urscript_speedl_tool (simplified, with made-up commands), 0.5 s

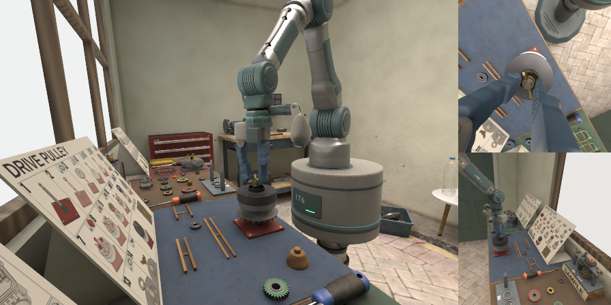R 73 164 556, 0 100 1, 87 0 -49, 26. Base. Camera 300, -1 16 99, 100 5 0

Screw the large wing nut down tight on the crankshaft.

speedl(in_tool([-0.009, -0.002, -0.002, -0.01, 0.00, 0.65]), a=5)
rq_move(183)
set_base([0.000, 0.000, 0.000])
